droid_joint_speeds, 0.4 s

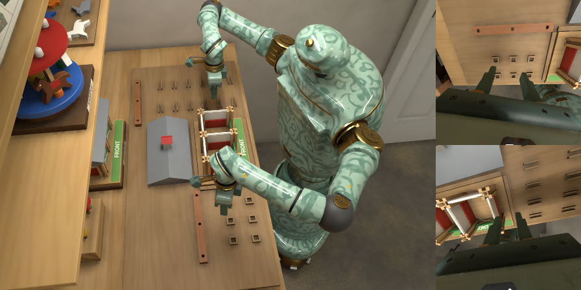R joints 118 61 -84 132 -114 124 48, 366 -238 185, 2 0 -100, -30 -95 0, 30. L joints 121 40 -97 96 144 -116 62, 517 203 183, 0 1 -100, -53 -85 -1, 50. Torso joints 261. Base. Camera 753 693 1193, -24 -55 -80, -92 40 0

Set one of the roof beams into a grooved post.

[0.38, 0.74, -0.11, -0.01, -0.21, 0.56, -1.03, 0.73, -0.28, -0.12, 0.17, -0.17, -0.19, -0.04, -0.71, 0.54, 0.000, 0.000, 0.000, 0.000]
